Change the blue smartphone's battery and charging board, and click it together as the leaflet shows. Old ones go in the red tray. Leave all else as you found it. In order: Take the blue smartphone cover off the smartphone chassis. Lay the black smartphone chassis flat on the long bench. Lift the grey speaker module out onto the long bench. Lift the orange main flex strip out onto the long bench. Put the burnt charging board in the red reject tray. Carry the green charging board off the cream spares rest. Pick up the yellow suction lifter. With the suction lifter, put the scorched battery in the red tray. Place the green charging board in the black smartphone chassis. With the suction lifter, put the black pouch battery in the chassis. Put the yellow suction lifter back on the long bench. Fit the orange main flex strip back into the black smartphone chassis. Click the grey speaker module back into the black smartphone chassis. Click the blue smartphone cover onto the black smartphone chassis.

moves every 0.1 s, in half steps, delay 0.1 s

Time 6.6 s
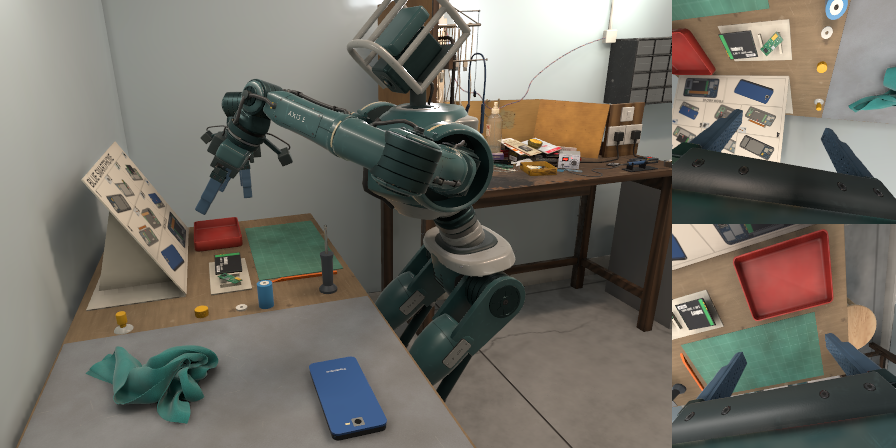C519 R438586569499600500477500597110e458543640 L437566483446583510493507400110e523540430

L441432499480532565500
L450422503475532568500
L461412507469532572500
L478406513462532574500e520532486
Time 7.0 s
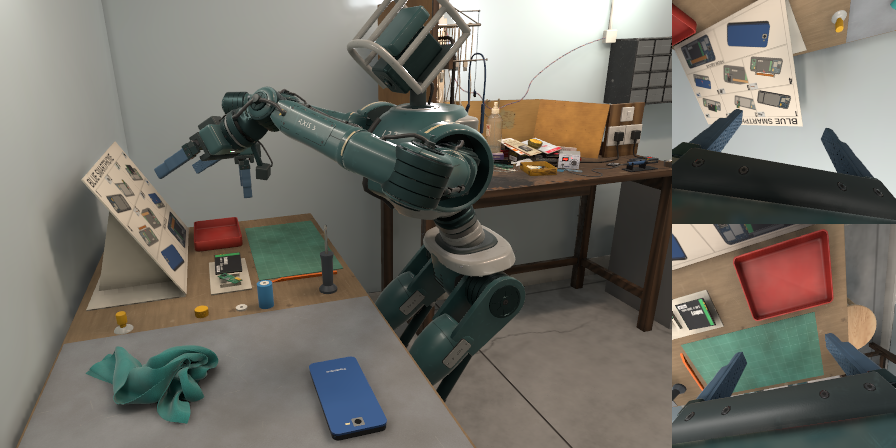C519 R438586568499600500477500597110e458543640 L424552483415551517471484406110e527544428

L498404518458532574500
L518406526453532576500
L538410535446532578500
L556422546441532579500
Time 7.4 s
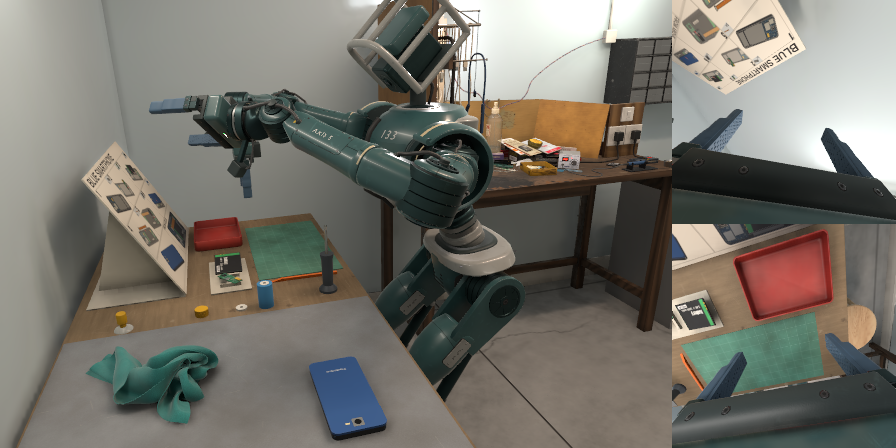C519 R438586568499600500477500597110e458543640 L424529488406500534475434430110e531550425

L572440554437530579500
L586460557435530578500
L596478563434530576500
L601496567433532573500
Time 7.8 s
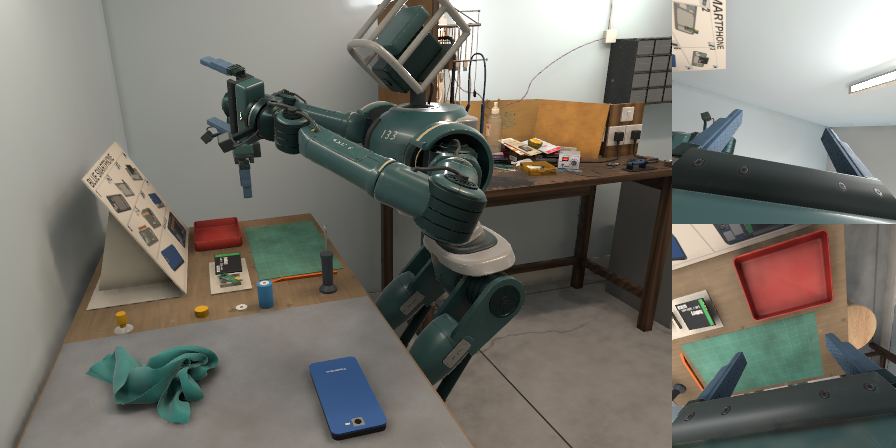C519 R438586568499600500477500597110e458543640 L441517500428471563515405473110e538555423

L601514567435534568500
L599530562437538560500
L591544553438538554500e500500500
L581558540438538547500e491504501
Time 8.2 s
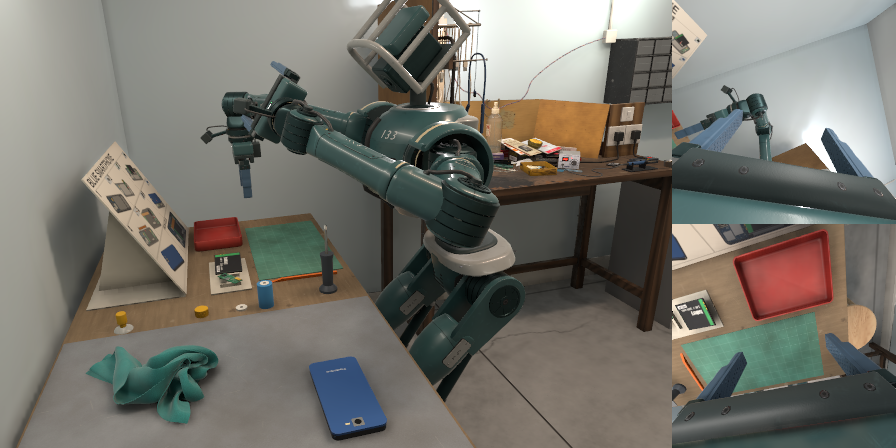C519 R438586569499600500477500597110e458543640 L464521513463480591559420507110e542557422

L569572526436536540500e491498501
L557580506436532536500e490492503
L547584489435530532500e491496501
L533586474437526526500e491498501
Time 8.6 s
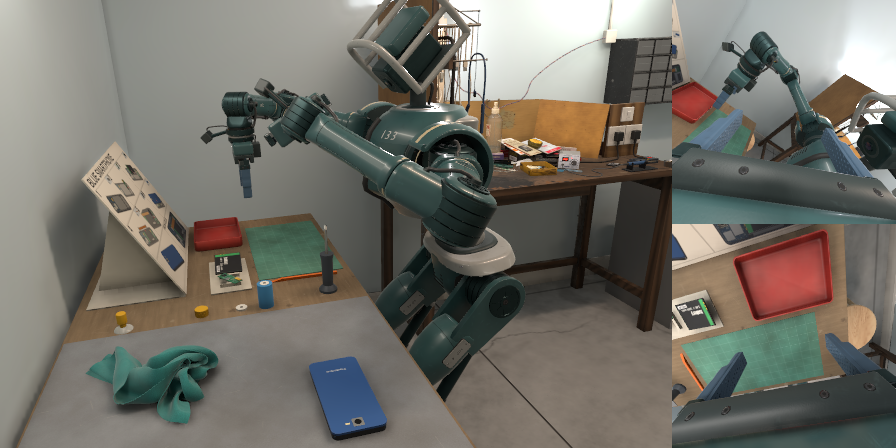C519 R438586569499600500477500597110e458543640 L478538517488519597585451520110e541556422

L523582460439522520500e493492502
L519574449440518518500e493494502
L511566442441514515500e491498501
L506558436445510510500
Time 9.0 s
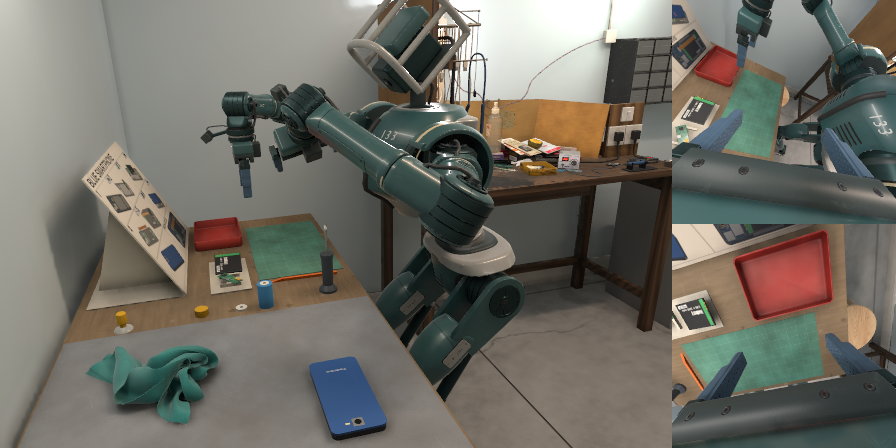C519 R437586568499600500477500597110e458543640 L483553509496555583594474522110e540556422

L503548433450508507500
L501538434455506507500
L500530436458504504500e496498500
L501522441463502501500e490498503
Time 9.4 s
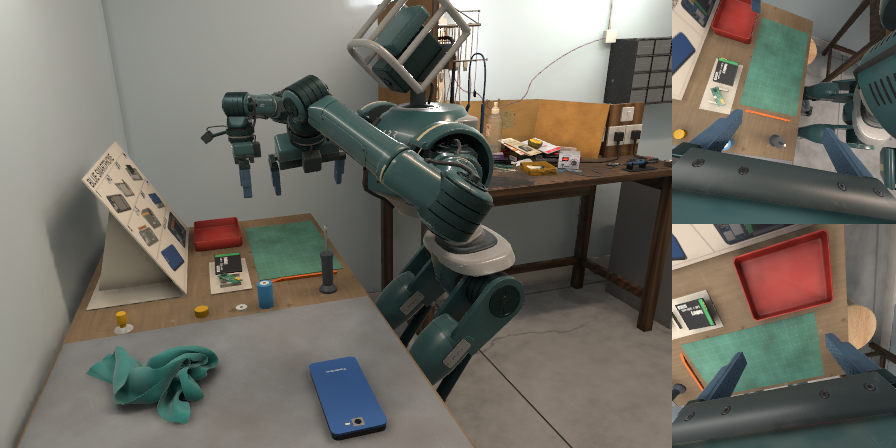C519 R438586568499600500477500597110e458543640 L484565492495584553597492523110e539554422

L500516447468500501500e493500502
L501510456472500500500
L501506462477500500500
L500504470483498500500
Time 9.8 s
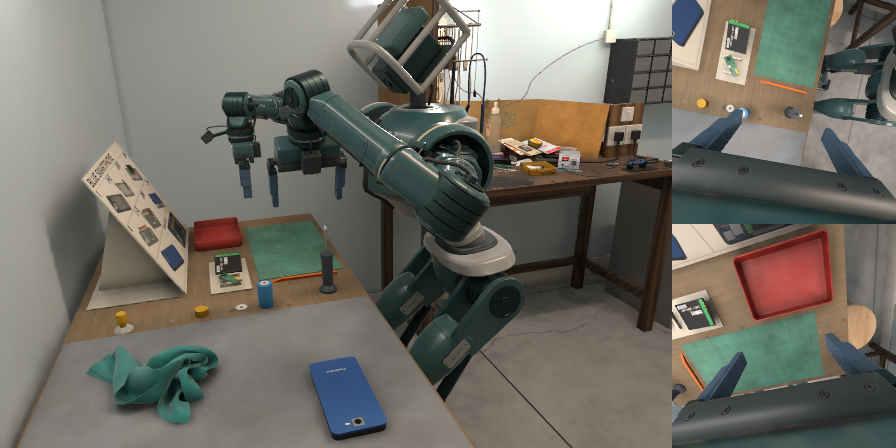C519 R438586569499600500477500597110e458543640 L483568481494594532597498524110e538554423

L501502481489498500500
L502502488494500500500
hold
L500500500
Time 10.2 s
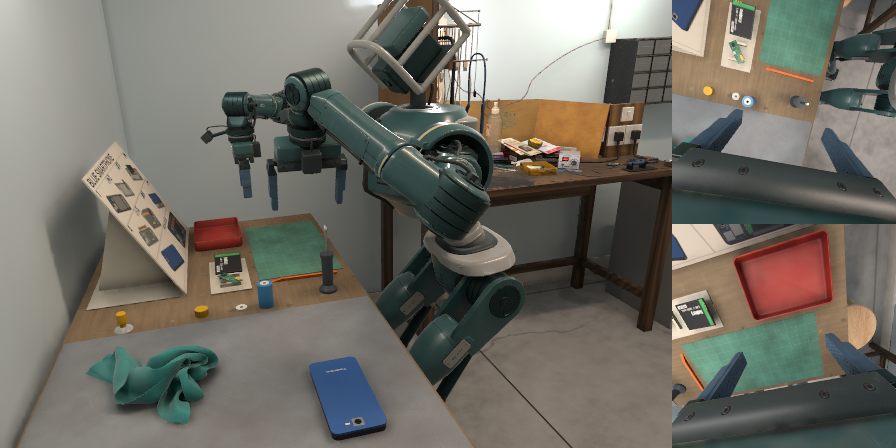C519 R437586569499600500477500597110e458543640 L484569477493596526597500524110e538554423

hold
hold
R502498505499504497484 L503508486498500499484
R504498508497510497500 L506518466496500499500
R506496513498514495500 L511528442492500497500
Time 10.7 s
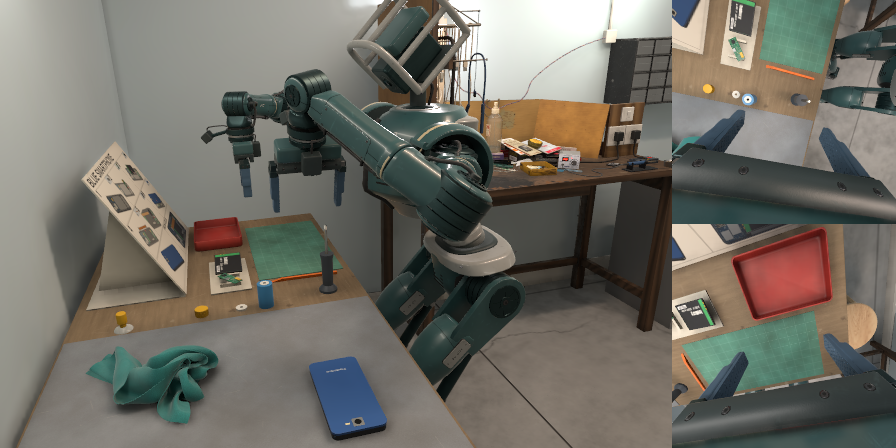C519 R438586569500600500478500598106e458543640 L484570476494597525597500524104e539554423

R508494518496520492500 L515538425491500497500
R512490526493530489500 L517546413490500498500
R517488534491540484500 L520548405488500498500
R523484542489550479500 L519548402488500498500
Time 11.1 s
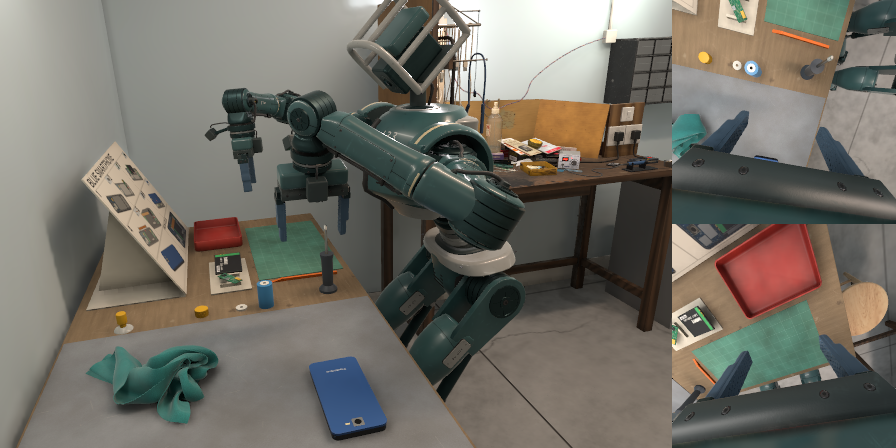C519 R440584574507600494499506600094e460544645 L487579457496598518597500524094e550557421

R523482549487556478500 L519548402488500498500
R523480549487558478500 L520548405489500496500
R523480549487558476500e549508563 L518548404487498495500
R522480551487560476500 L519550402486498497500
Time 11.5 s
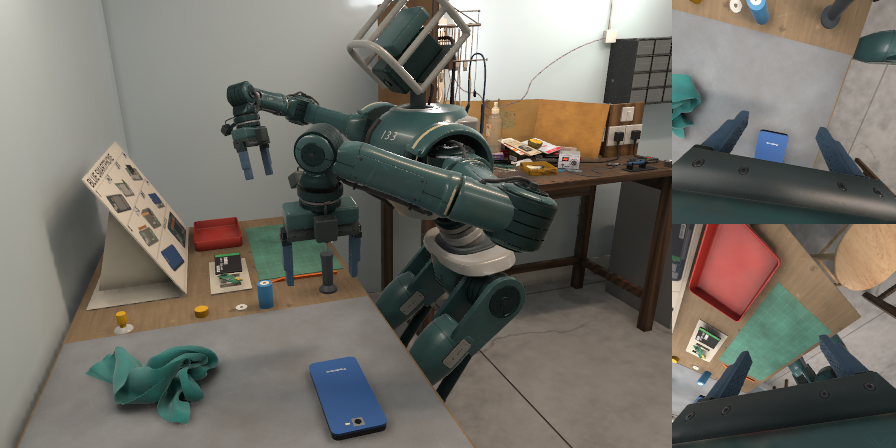C519 R446580584517596478542513590094e469547659 L491590436498599510597500524094e562559421

R522482551487560476500 L517546408488500498500
R521480548487558476500 L514536426490500498500
R517480547487556476500 L509528446492500499500
R516482544489552479500 L507518464
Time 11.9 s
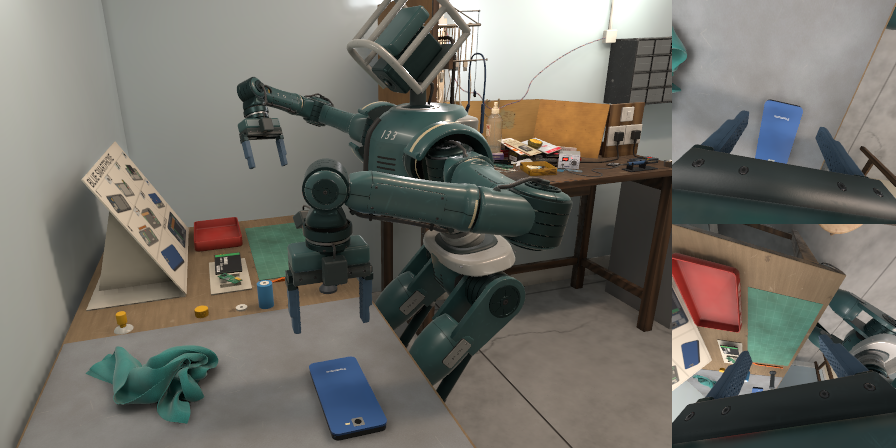C519 R450575595520589459580510560094e482550672 L494599417500600502597500525094e568559422

R514484537490544481500 L504510478496500499500
R509488527492532486500 L502504490
R506492519495522492500
R504496512498514495500
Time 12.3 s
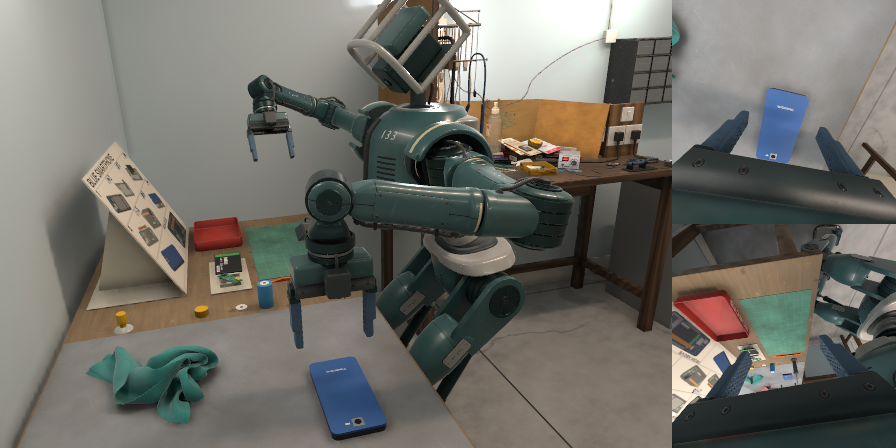C519 R453572602516584448594503534094e494554680 L495601413500600500597500525094e569559422

R502498507499508497500
R500498504499506497500
R502498505499504497500
R501498503499502497500
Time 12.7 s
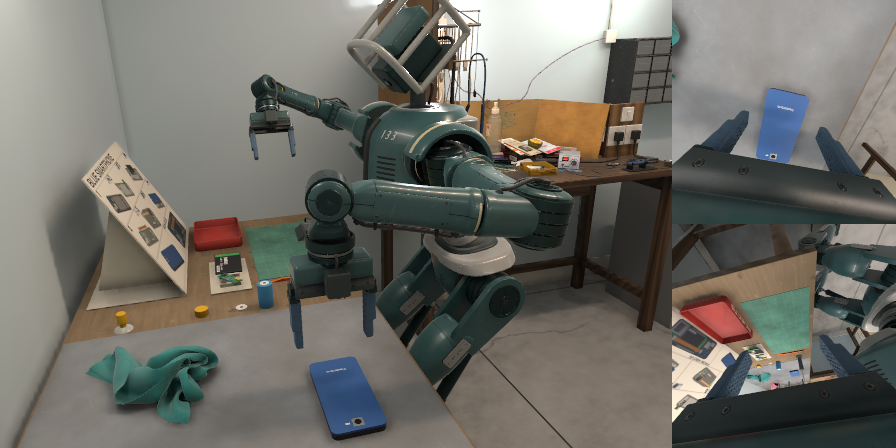C519 R454572605514582445597500525094e497555681 L495601413500600500597500525094e569559422

R500500500
hold
hold
L501520498502500501500
